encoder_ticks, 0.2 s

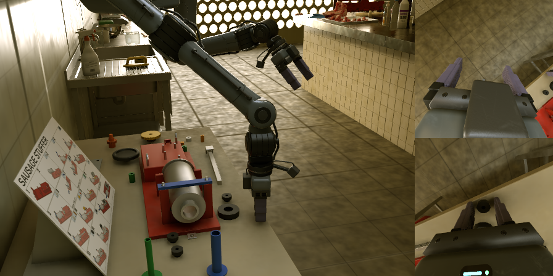R joints 57 1 -119 26 -47 8 -83, 524 -149 20, 0 0 -100, 50 -87 0, 45. L joints -15 6 0 125 -2 -70 1, 466 275 288, 64 6 -77, -3 -99 -10, 94. Torso joints 667. Base. Camera 976 -1061 643, -52 77 -37, 84 55 -4
2695,2054,691,2340,1513,2138,1108,45,1877,2117,2053,3469,2028,1250,2063,94,667,0,0,2048

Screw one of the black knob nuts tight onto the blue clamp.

2695,2054,691,2341,1513,2137,1108,17,1877,2116,2054,3469,2027,1250,2063,94,667,0,0,2048
